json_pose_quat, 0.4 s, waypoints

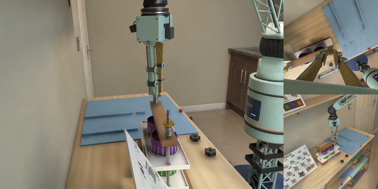R 777 337 247, -1 -1 -100, -59 -81 1, 27. Camera 957 1107 486, -16 -93 -32, -98 17 -3
{"arm": {"position": [0.777, 0.337, 0.247], "rotation": [0.004, 0.952, -0.308, -0.001], "gripper": 0.027}}

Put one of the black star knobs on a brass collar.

{"arm": {"position": [0.777, 0.337, 0.245], "rotation": [0.003, 0.952, -0.308, -0.001], "gripper": 0.040}}
